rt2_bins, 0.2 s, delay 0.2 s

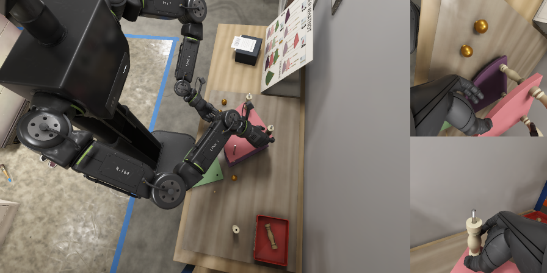R 615 -5 176, 43 46 -78, 73 -68 -1, 24, tips 13 14 104, 13 65 105, 5 36 59, -8 34 51, -18 34 45. L 426 64 129, 88 -46 10, -11 1 99, 35, tips 12 -15 104, 20 -63 106, 5 -63 105, -8 -34 55, -18 -33 50. Base. Camera 491 -308 941, -14 32 -94, 98 17 -8

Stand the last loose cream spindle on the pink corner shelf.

0 122 120 140 128 128 128 175 128 128 128 128 128 128 128 128 128 128 128 128 128 128 128 128 128 128 128 128 128 143 128 128 128 128 128 128 128 128 128 128 128 128 128 128 128 128 128 128
